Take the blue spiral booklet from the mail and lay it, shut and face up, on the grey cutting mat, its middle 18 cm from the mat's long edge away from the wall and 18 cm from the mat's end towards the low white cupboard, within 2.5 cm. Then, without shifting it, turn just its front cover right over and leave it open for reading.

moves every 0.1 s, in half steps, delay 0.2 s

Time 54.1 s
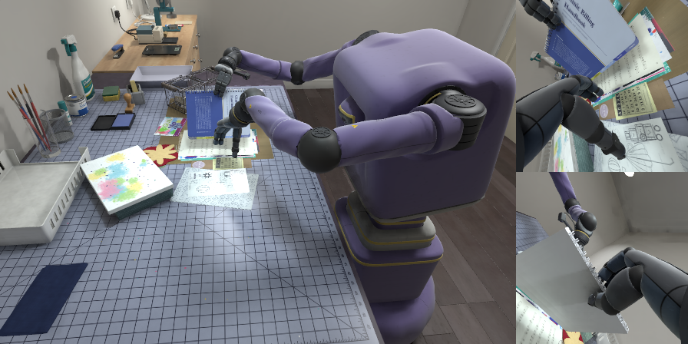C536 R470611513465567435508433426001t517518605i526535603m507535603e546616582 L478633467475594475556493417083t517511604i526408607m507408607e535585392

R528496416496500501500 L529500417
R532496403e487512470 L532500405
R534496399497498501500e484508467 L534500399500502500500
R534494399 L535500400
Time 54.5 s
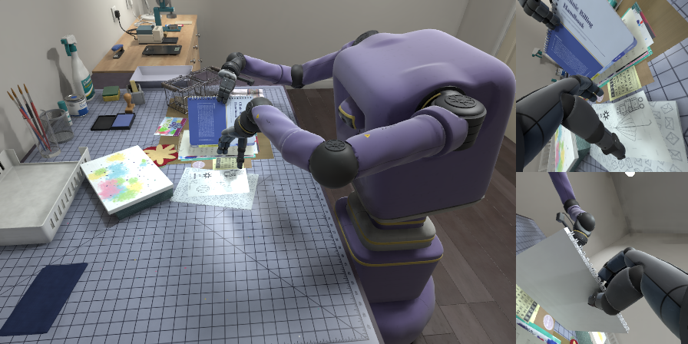C536 R475610498465566433508432428001t517517605i526534603m507534603e546618579 L483633452475594476556493417083t517511604i526408607m507408607e539584379

R534496399496500499500 L535502400
R534494399496500499500i500487489m500493495 L535502400
R533494401496500501500 L535500400e566492432
R533496401 L533500401e571490436
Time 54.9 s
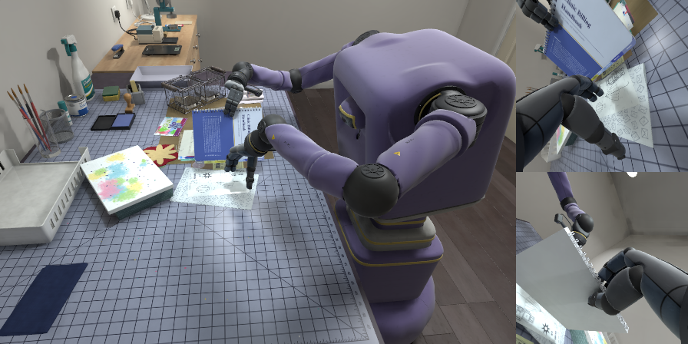C536 R482610476466564432509430429001t517517605i526534603m507534603e542620572 L490634430475594476555493417083t517511604i526408607m507408607e551584361

R533500401497500501500 L532500403e573494445
R533500401496500501500 L535500402e578496449
R533502401 L535500402e577494455
R533502401497498501500 L535502402
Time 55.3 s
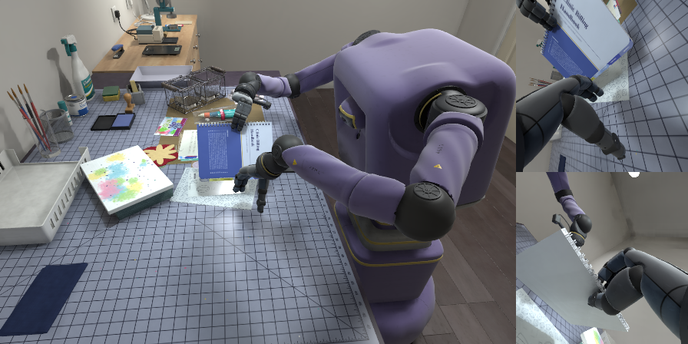C536 R490609454466562430510428431001t517517605i526534602m507534602e538621560 L498634408475594476555493417083t517511604i526408607m507408607e568583346

R535502402496498501500 L533500401500502500500
R535504402 L533500401
R535506402496500501500 L532500403
R534506404 L534500404
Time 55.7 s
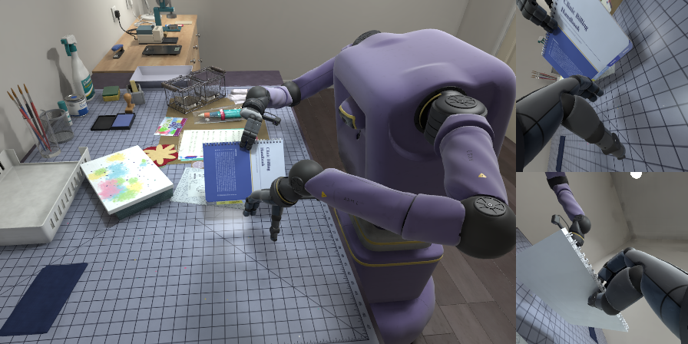C536 R497610432467560427511426434001t517517605i526534602m507534602e535622545 L505635386475594476554494416083t517511604i526408607m507408607e586582337

R533508406496500501500e508496418 L533500406
R531506407i500487489m500493495e498478427 L533500408
R529506413e491466435 L529500413
R526508420497502501500e494462439 L526502420
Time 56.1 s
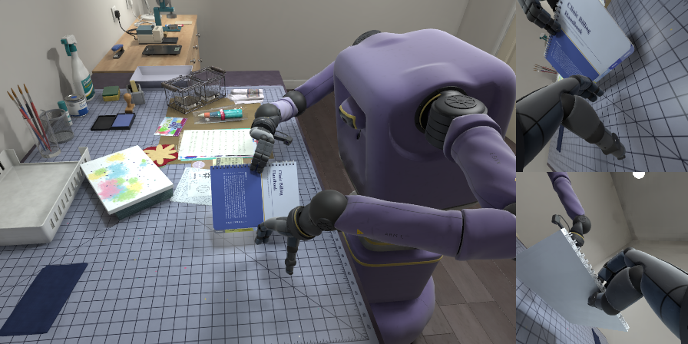C536 R504612410467558426511424436001t517517605i526533602m507534602e537624527 L512636365475594476554494416083t517511604i526408607m507408607e602581334

R524510428496502501500e500466441 L524506432
R523510436496500501500e508472441 L523510440
R519516445e511478446 L519516454
R515518452e510476453 L514520467
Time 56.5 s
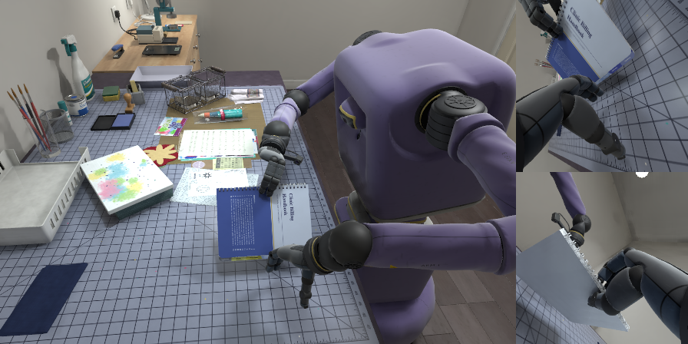C536 R510615392467557424512423437001t517517605i526533602m507533602e536617513 L518638348475594476554493416083t517511604i526408607m507408607e610580333

R508524465 L508528484
R506526477 L503530497
R503524484 L502528505
R503516491 L502520507
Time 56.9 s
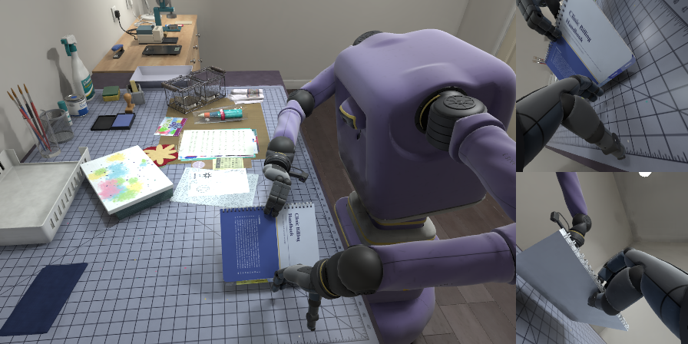C536 R512621382467556424512423437001t517517605i526533602m507533602e539612503 L520644342475594476554493416083t517511604i526408607m507408607e612580333

R503506497i500486489m500493495 L502510505
hold
hold
hold
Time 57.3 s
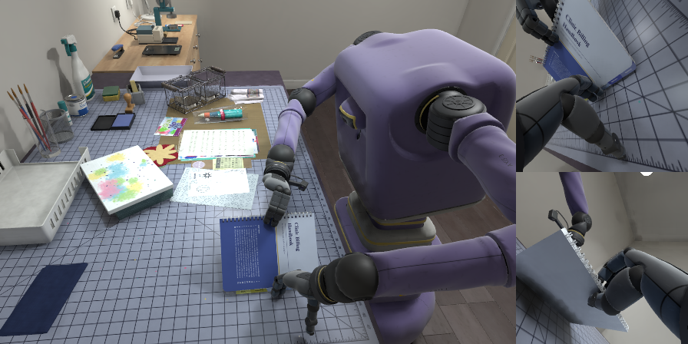C536 R512624380467556424512423438001t517517605i526533602m507533602e540609499 L520648342475594476554493416083t517511604i526408607m507408607e611581333

Li500500499
Li500500499
R506496506 L501496504i500500499
R506496508 L500496506i500499500
hold
R505494504497500501500
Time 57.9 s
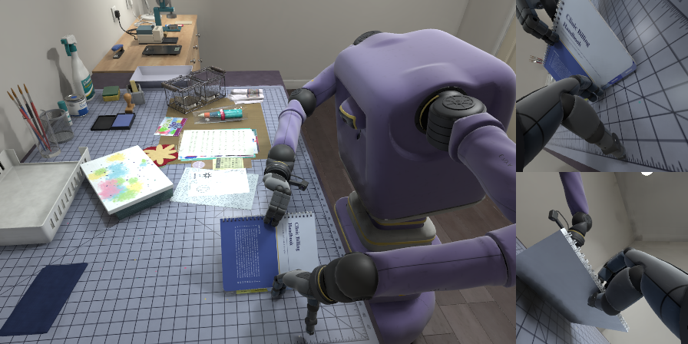C536 R512624380467557424512423437001t517517605i526533602m507533602e540610499 L520648342475594476554493416083t517511604i526408606m507408606e611581333

Ri500486488m500492494
Rt501520495i500488490m500493495 Lt500497501i500504500m500504500
R503496503500500500500t500508499i500495496m500497498 L501496504t500488501i500512500m500512500
Rt500499500i500501500m500501500 L498498506i500512500m500512500
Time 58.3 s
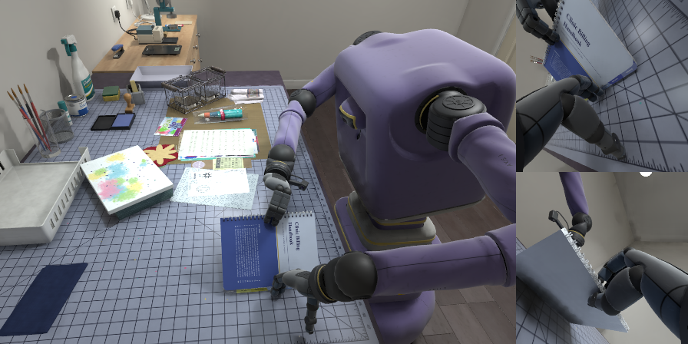C536 R512624380467556424512423438001t517517605i526533602m507533602e540611500 L520648343475594476554493416083t517511604i526408606m507408606e611581333

R504498506t500498499i500503500m500503500 L498498506t500487501i500512500m500512500
R506502508503500499500t500496499i500505500m500505500 L500500506t500488500i500512500m500512500
R504506512t500490499i500526503m500526503 L500500506t500488500i500512500m500512500
R504508514504500499500t500479499i500536504m500536504 L498500506t500489500i500512500m500512500
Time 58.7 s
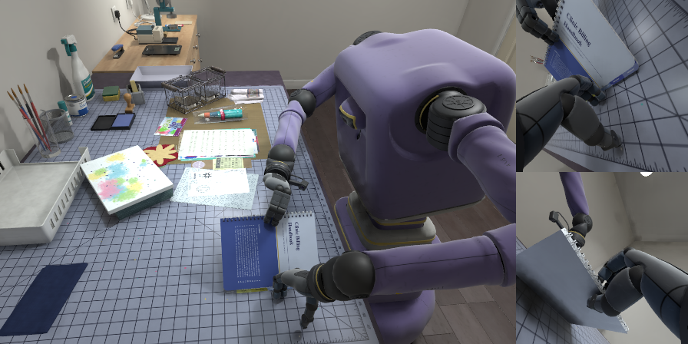C536 R512625381467556424512423438006t517514605i526535602m507535602e540611500 L520648343475594476554493416061t517498606i526422607m507422607e610581333

R503512516507500498500t500478499i500532504m500536504 L498498506t500490500i500511500m500511500
R503514516507500498500t502481498i500523501 L498498506t500492500i500505500m500505500
R503516516507500498500t502488497i500512500m500512500 L500498506t500498500i500505500m500505500
R504518514507500498500t500495498 L500498506t500498500
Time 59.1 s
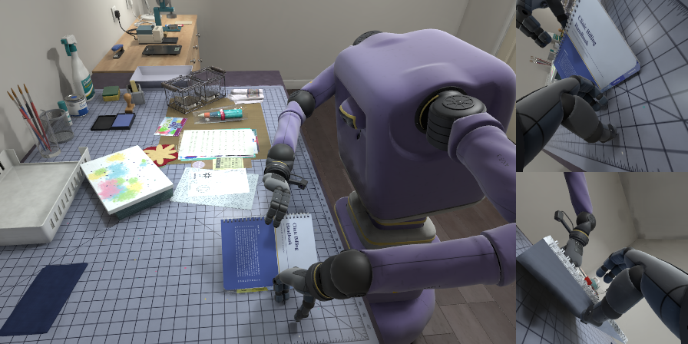C536 R512628383468560427511425434062t517492605i526570607m507570607e539612502 L519649344475594476554493416034t517485606i526435607m507435607e609581333

R502520513510502497500t498502501i500503500m500503500 L499498508i500502500m500501500
R501520515510502497500t498511503 L497498508t500493499i500505499m500503500
R502518513510500497500t499515503 L497498508t500498500i500499500m500499500
R502520511510500497500t500514502 L497498508i500499500m500499500
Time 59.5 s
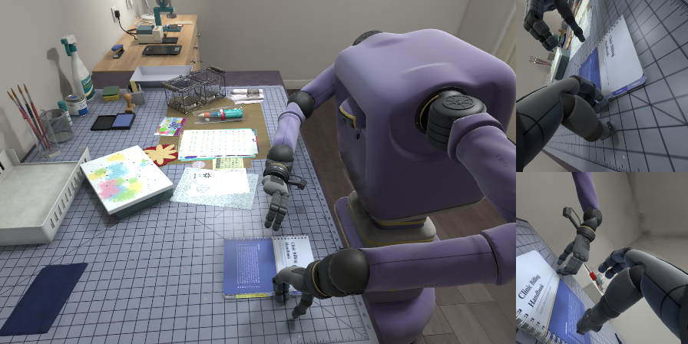C536 R512633386468565431509429430077t517486603i526578606m507578606e539614504 L518649345475594476554493416027t517482606i526439606m507439606e609581333

R503518510507500498500 L497498508
R503520510507500498500 L499498508i500498501
R502520507509500499500 L499498508i500497501
R502518505509502499500 L497498508
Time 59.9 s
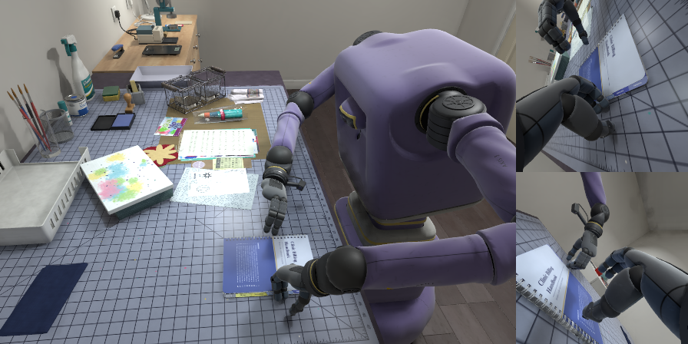C536 R512638388470570435508434426062t517501606i526579607m507579607e539615505 L517649347475594476554493416024t517480606i526440606m507440606e608581334

R503514503507502498500 L497498508i500497501
R504512501505500498500 L497498508
R502510501 L497498508i500496501
R503510503503500499500 L499498508
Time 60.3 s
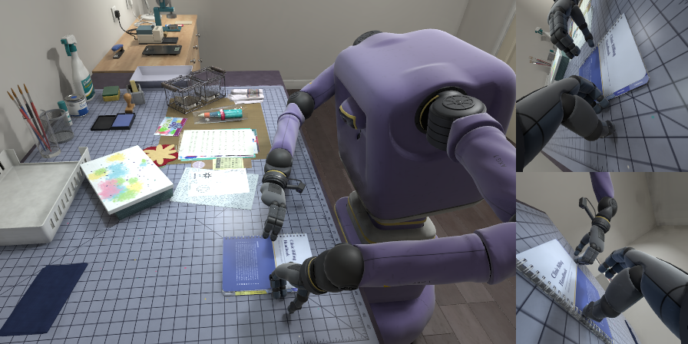C536 R511642388470574439507438422061t517502606i526579607m507579607e539615504 L517649348475594476554493416025t517480606i526440606m507440606e607582334

R503510510t501498500
R502508518502500501500 L500498506i500495502
R502506524t502495500 Li500494502
R500504530t502492500 L501494503i500494502
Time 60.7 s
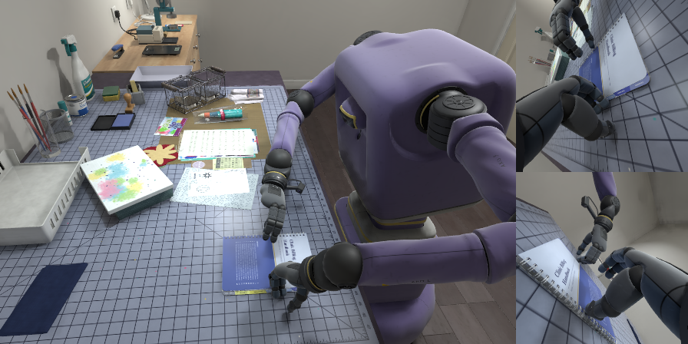C536 R512643388471575441507440421057t515506606i526579607m507579607e539613504 L516649348475594476554493416024t517480606i526441606m507441606e607582334

R500502540504496499500t502491499e485506535 L501484498
R502498547510492501500t501494499e475488542 L500472494i500495501
R504492548520492505500t500499500 L507466498511500500500i500499500
R505490546530492506500t500502500 L514472509522502497500i500501500
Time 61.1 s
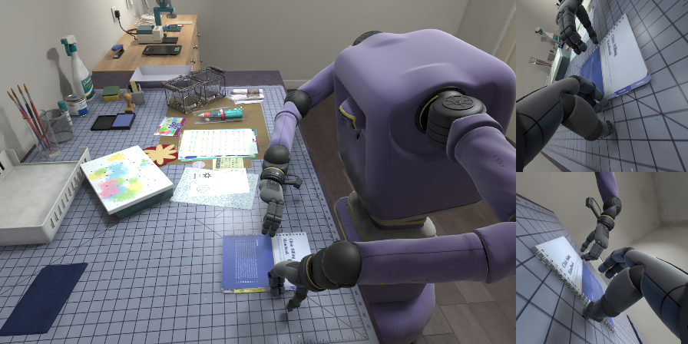C536 R511644395472577442508442419063t517500606i526579607m507579607e537616510 L516647348475594476554493416027t517481606i526437607m507437607e607582334

R504488542533494508500 L517478519531502496500
R502490537535498508500t500502500 L517484523534500495500i500501500
R501494532536502506500 L517490525533500497500i500501500
R497498527536506506500 L517494525533500497500
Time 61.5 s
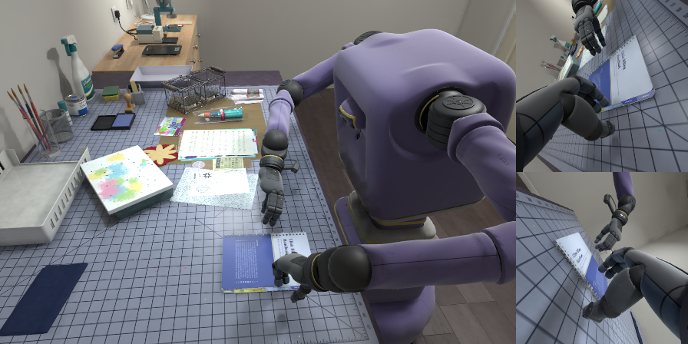C536 R511644405469586459515462409062t517501605i526579607m507579607e531610517 L519642351477597493553507416027t517481606i526438607m507438607e609581333

R495500521535508508500 L517498523533502497500
R491502518533510508500 L515498522531502496500
R493502514528510506500 L512498519525500496500
R496500511520506505500 L508498513516500497500
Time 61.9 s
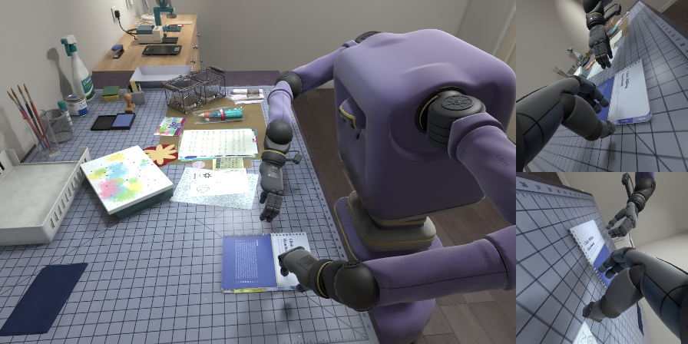C536 R509644410463591484512488401061t517502605i526579607m507579607e529602515 L522642356479596518553526419026t517481606i526439607m507439607e610581333

R499498508509504503500 L506498508508500501500
hold
R501498503500500500500 L502498501500500500500
hold
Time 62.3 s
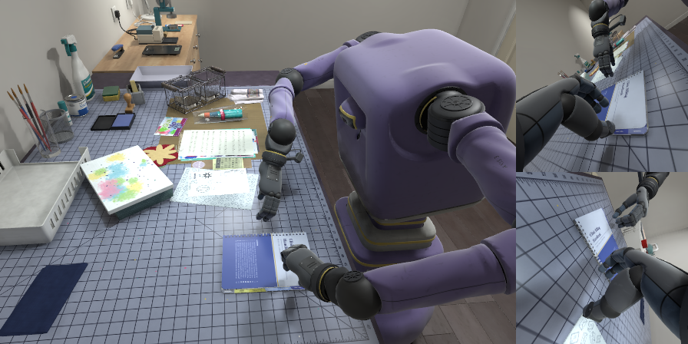C536 R508645413459591497508500400061t517502605i526579607m507579607e529598511 L523642359480594528553534423026t517481606i526439607m507439607e609582333

L501496503
R504496501
hold
R501498503t500491500i500509500m500509500
R495504502499500502500t500488499i500513500m500513500
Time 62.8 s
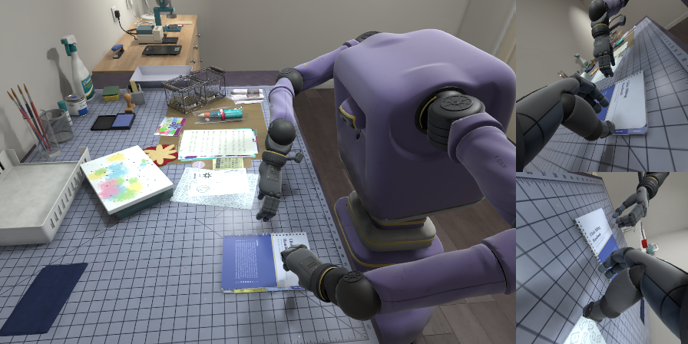C536 R508645413460591497508500400061t517502605i526579607m507579607e529598511 L523642359480594528553534423026t517481606i526439607m507439607e609582333

R489510500499502502500t500489499i500512500m500512500
R484516497499506504500
R482518496499508504500
R487516495499506504500 L503496499
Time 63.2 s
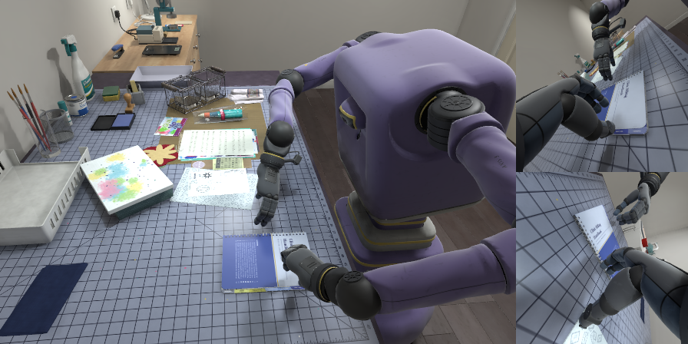C536 R506647412459591497507500400083t517491605i526591607m507591607e530598510 L523642359480594528553534423026t517481606i526439607m507439607e609582333

R494510494499504504500
R499504491499500502500 L503496497
R501500490501494503500 L505498493
R502500488499492504500 L503498491500502500500
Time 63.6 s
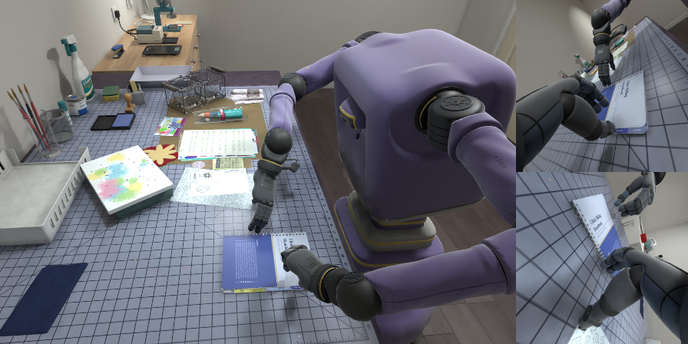C536 R503650410456590498503499400083t517489604i526592607m507592607e531600507 L523642358480594528553534423026t517481606i526439607m507439607e609582333

R505500485499492504500 L504496489
R507500481499492504500 L504496489500502500500
R510500478499492504500 L505496487
R511500474499492502500 L504496489500502500500
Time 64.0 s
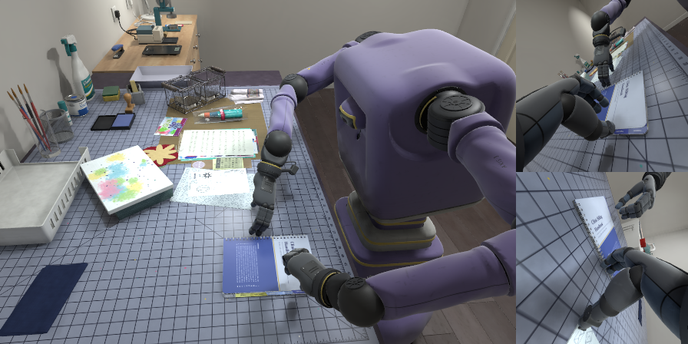C536 R503650407455589495508498400083t517489604i526592607m507592607e533600505 L524642356481594528553534422026t517481606i526439607m507439607e609582334

R509500475499492502500 L504496489
R507500481499492504500 L504496489500502500500
R507502487497494503500i500501499 L504496489
R505500493 L504496489500502500500
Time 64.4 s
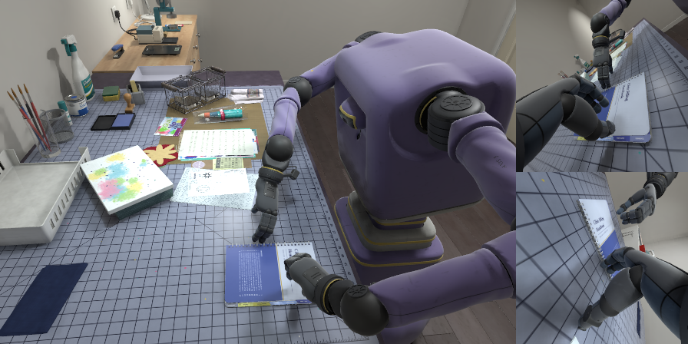C536 R504650401453588491514497401083t517489604i526592607m507592607e535600500 L525642353481594529552534422026t517481606i526439607m507439607e609582334

R506498502503500499500 L503496491
R507494511505502498500 L503496491
R519490517505504498500i500501500 L504496495
R550482520506508496500e487490519 L503496497
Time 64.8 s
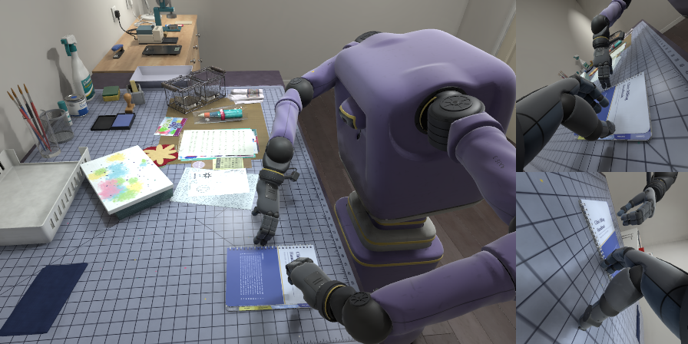C536 R505651400453588490515497401083t517489604i526592606m507592606e536601499 L525642350482594529551534421026t517481606i526439607m507439607e608582334

R578480519505508493500i500500501e487490519
R584484515503506492500i500499500
R567492509501504496500
R537496504
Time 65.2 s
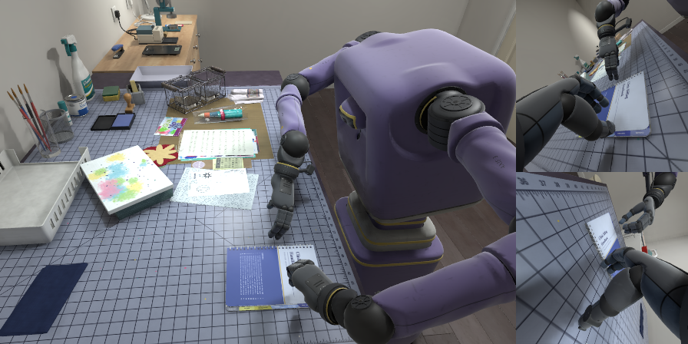C536 R517648404456590495511499401083t517489604i526592607m507592607e533599503 L525642349482594529551534421026t517481606i526439607m507439607e608582334

hold
hold
hold
hold
hold
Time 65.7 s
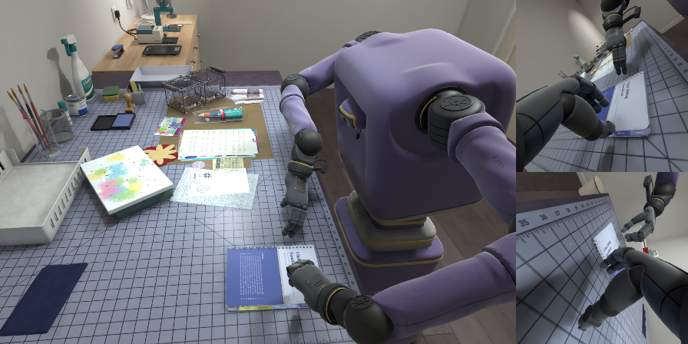C536 R524647405458590496509500400083t517489604i526592607m507592607e533600504 L525642349482594529551534421026t517481606i526439607m507439607e608582334

R500496500
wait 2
R501498503
hold
R504500501501502498500 L501498503500502500500
R506502500 L501506503
R510506497500502500500 L501512504
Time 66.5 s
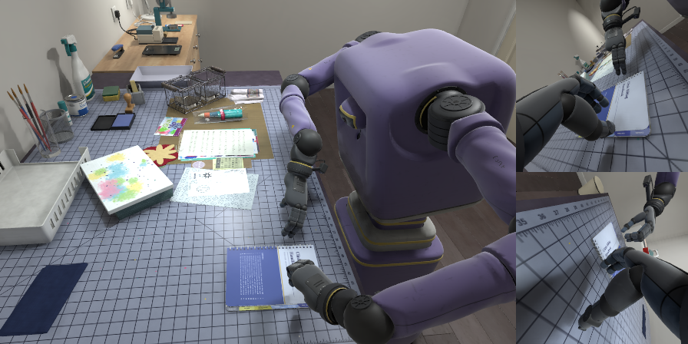C536 R523647404458590496509500400083t517489604i526592607m507592607e533600503 L525642349482594529551534421026t517481606i526439607m507439607e608582334

R511508498 L500514506499502502500
R511508498500502500500e509520493 L501512504
R508508496e512524491 L501510503
R503506497e512518491 L501510503
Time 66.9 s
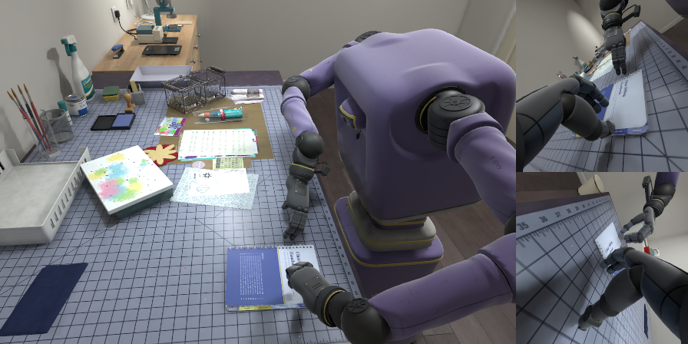C536 R525649404458591497508500400083t517489604i526592607m507592607e534601502 L525644349482594529550534420026t517481606i526439607m507439607e607583334

R501502496 L501508503
R501502496i500501500 L501506504
L502504507
R502502501 L502504511
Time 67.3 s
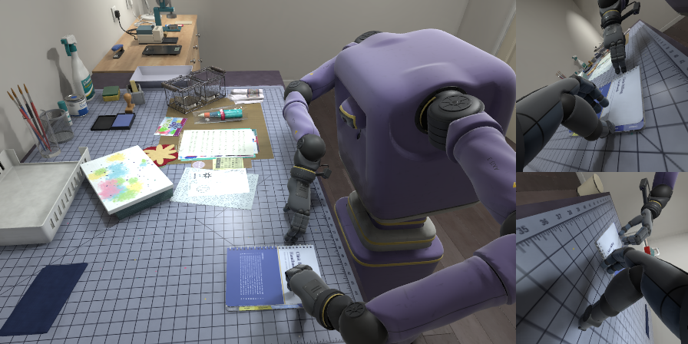C536 R525650402458591496507499400083t517489604i526591607m507591607e536604501 L525647350481594529549535420026t517480606i526439607m507439607e605584334

R502502501 L502504513
L502504513t500502500
L502502511
L503502510t501502500
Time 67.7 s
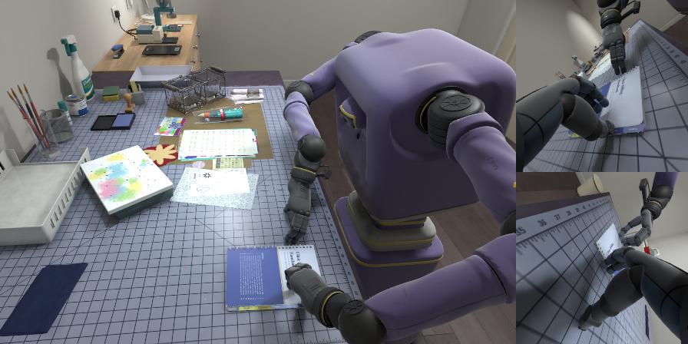C536 R525650402458591496507499400083t517489604i526592607m507592607e536604501 L525647351481594529549534420025t516480606i526439607m507439607e606584334

L504498508
Ri500501500 L502492505
L503482503
L502476501
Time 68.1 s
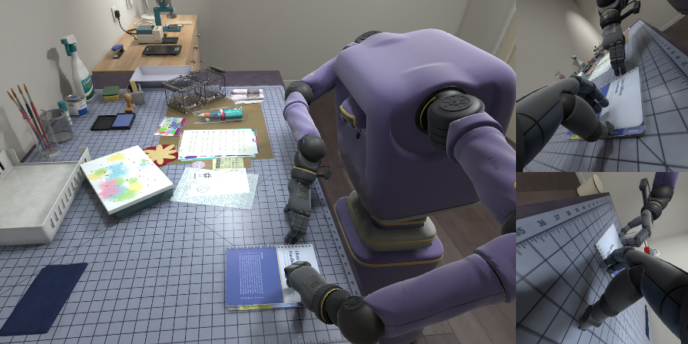C536 R525650402458591496507499400083t517489604i526592607m507592607e537604501 L525647352481594529549534420027t516481605i526439607m507439607e606583334

L502482501t502500500
hold
Lt500499500
hold
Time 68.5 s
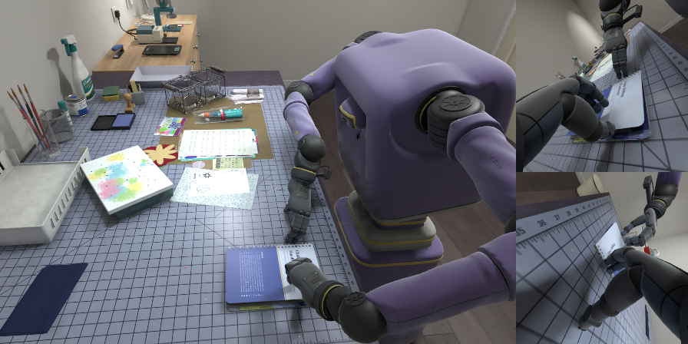C536 R525650402458591496507499400083t517489604i526592607m507592607e536604501 L525644352482594529549534420027t517482605i526439607m507439607e607583334

L503494503498500499500
R500500500 L506484506496500501500
R500498500i500502499 L507472511492500499500
L505458517485500499500
R501498503 L503446522481500500500t501498500
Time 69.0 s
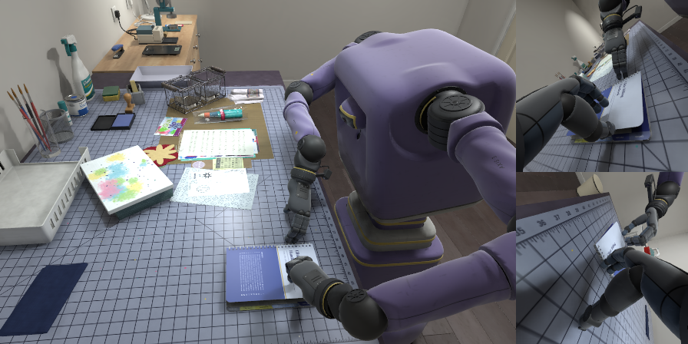C536 R525650401458591496507499400083t517489604i526591607m507591607e537604500 L525643352481594528549533420027t516481605i526439607m507439607e608582334

L499438532477500498500
R501496503 L500438540475500498500t502498500
L500440547475500500500
L500442553475500500500t502497500
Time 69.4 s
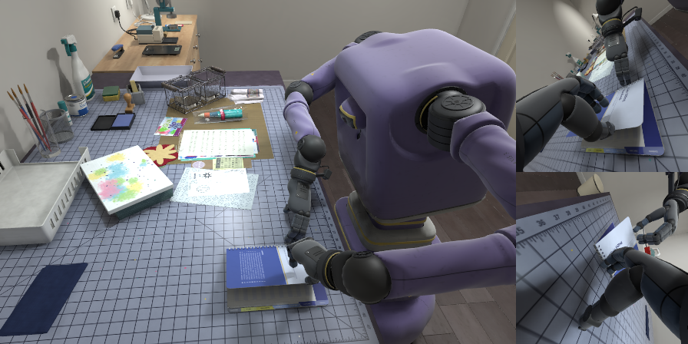C536 R525650401458591497507500400083t517489604i526592606m507592606e537604500 L525632356483597515550521416028t516482606i526439607m507439607e613579333

R502496501 L499446561475500498500
R503494503 L499452568475500498500t502497500
R502492511 L501460570479500499500t503497500
R501492522 L500468572483500500500
